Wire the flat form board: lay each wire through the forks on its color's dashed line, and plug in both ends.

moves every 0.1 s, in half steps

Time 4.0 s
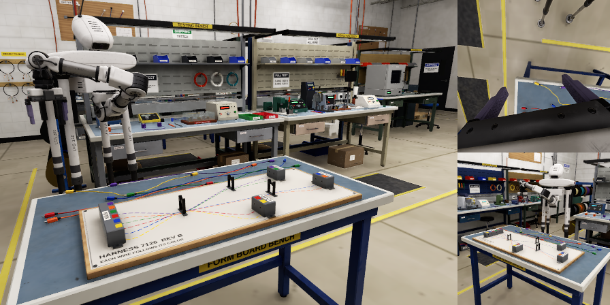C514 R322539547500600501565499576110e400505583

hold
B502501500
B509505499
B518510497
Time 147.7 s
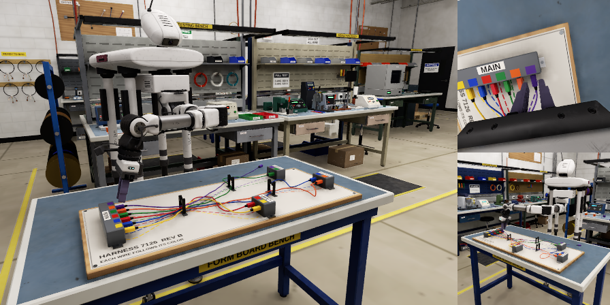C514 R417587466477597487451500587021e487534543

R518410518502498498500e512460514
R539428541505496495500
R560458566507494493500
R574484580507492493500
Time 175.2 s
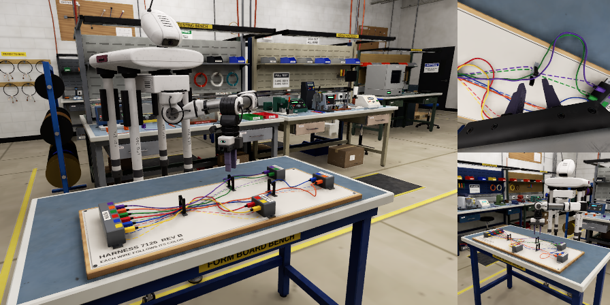C514 R502583519500600500543500590034e522525606

R500544500
R500542500500508500500e504532501
R500534500500520500500e504528503
R500528500500528500500
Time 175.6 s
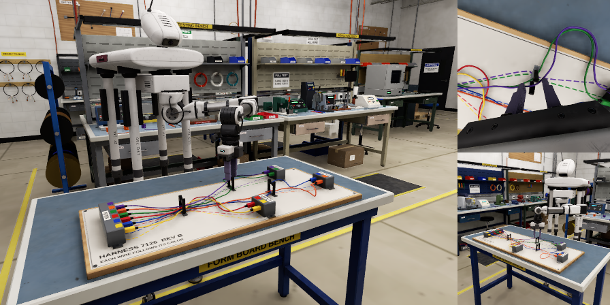C514 R502591519500600500552500585033e522531606

R500524500500532500500
R500524500500532500500
R500524500500532500500
R500518500500526500500
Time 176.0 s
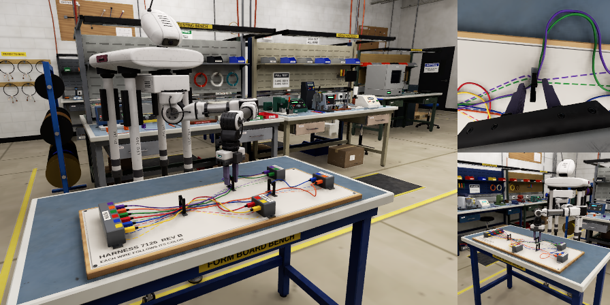C514 R502596519500600500570500571034e523534606

R500510500500514500500
hold
hold
hold
R500472500
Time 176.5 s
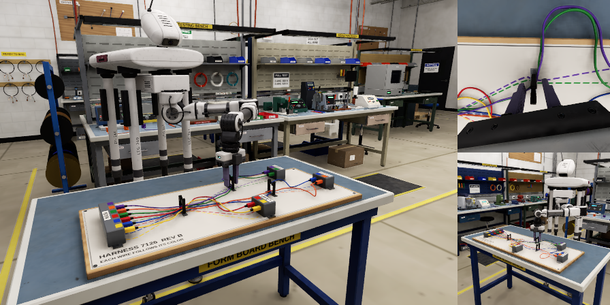C514 R502597519500600500573500569034e523534606

R500442500
R500416502
R499404506
R495402522
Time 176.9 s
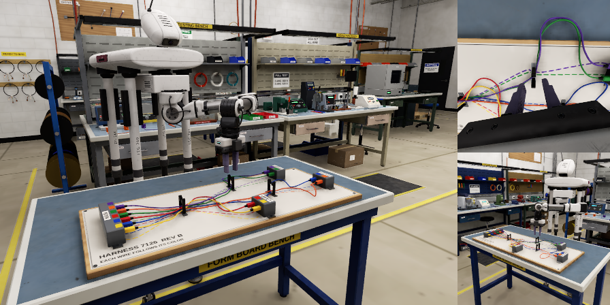C514 R501581519500600500573500569034e522526607

R490408543
R483422566
R479436582
R479448586
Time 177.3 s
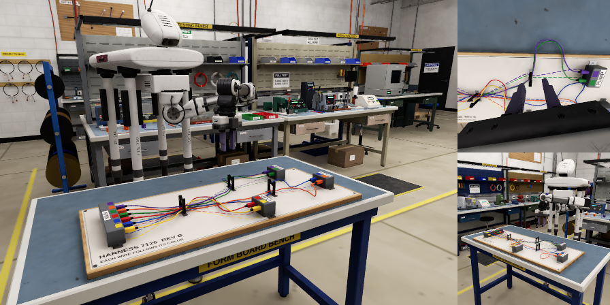C514 R498564531500600499573500569034e521518618

R481454580
R485464565
R488474547
R493488525
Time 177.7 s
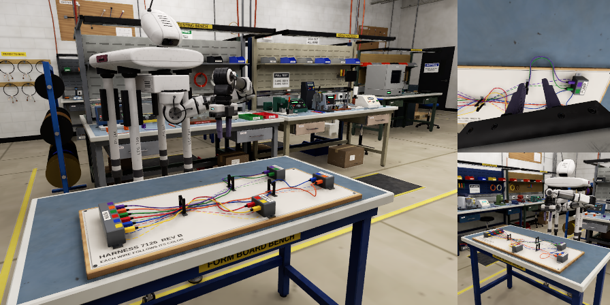C514 R495556544500600499573500569034e519515630

hold
hold
hold
R500500500
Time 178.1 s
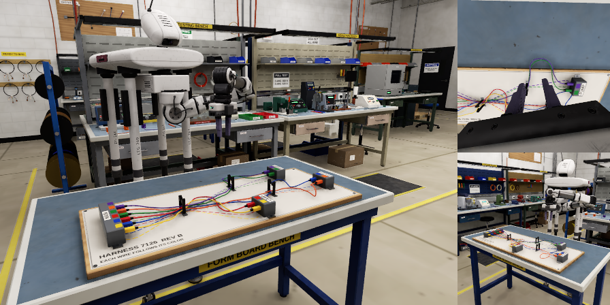C514 R495555546500600500573500569034e519515631

hold
hold
hold
hold
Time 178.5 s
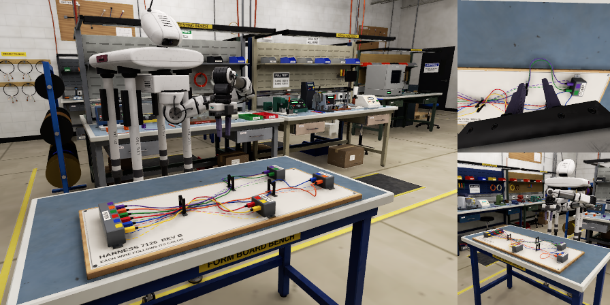C514 R495555546500600500573500569034e519515631

hold
hold
hold
hold
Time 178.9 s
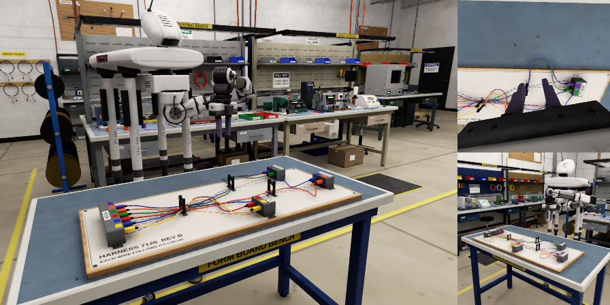C514 R495555546500600500573500569034e519515631

done
